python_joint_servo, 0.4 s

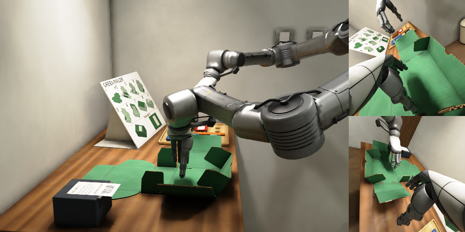R joints 40 68 -44 117 78 -54 7, 599 -259 152, -9 9 -99, 70 72 0, 89, tips 10 -2 134, 25 103 135, 6 103 135, -11 103 131. L joints 54 35 -57 92 79 -59 -27, 647 36 64, 0 0 -100, -13 99 0, 104, tips 9 9 133, 25 -108 136, 6 -117 136, -11 -109 132. Torso joints 779. Base. Camera 538 1118 463, 12 -97 -22, -99 -13 -1
right.servo_j([0.692, 1.189, -0.772, 2.034, 1.363, -0.935, 0.126])
right.gripper.move(0.089)
right.move_thumb(0.010, -0.002, 0.134)
right.move_index(0.025, 0.103, 0.135)
right.move_middle(0.006, 0.103, 0.135)
right.move_ring(-0.011, 0.103, 0.131)
left.servo_j([0.936, 0.615, -0.995, 1.611, 1.372, -1.030, -0.463])
left.gripper.move(0.104)
left.move_thumb(0.009, 0.009, 0.133)
left.move_index(0.025, -0.108, 0.136)
left.move_middle(0.006, -0.117, 0.136)
left.move_ring(-0.011, -0.109, 0.132)
torso.move(0.779)
base.move(0.000, 0.000, 0.000)

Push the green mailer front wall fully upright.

right.servo_j([0.941, 0.918, -0.872, 1.714, 1.551, -1.110, -0.404])
right.gripper.move(0.074)
right.move_thumb(0.010, 0.005, 0.134)
right.move_index(0.025, 0.097, 0.136)
right.move_middle(0.006, 0.099, 0.135)
right.move_ring(-0.011, 0.100, 0.131)
left.servo_j([0.891, 0.658, -0.990, 1.858, 1.044, -1.060, 0.093])
left.move_thumb(0.009, 0.010, 0.133)
left.move_index(0.025, -0.112, 0.135)
left.move_middle(0.006, -0.113, 0.136)
left.move_ring(-0.011, -0.113, 0.131)
base.move(0.000, 0.000, 0.001)
